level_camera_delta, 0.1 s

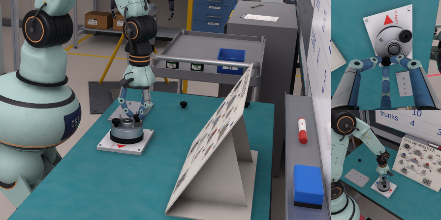R -55 570 1522, 0 100 0, -59 0 81, 23, tips 0 -19 147, 17 10 147, -17 10 147. Base. Camera 656, 2 34 94, 100 -5 0

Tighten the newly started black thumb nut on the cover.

R500500500500498500491t500505500i495497500m505498500 B500500500
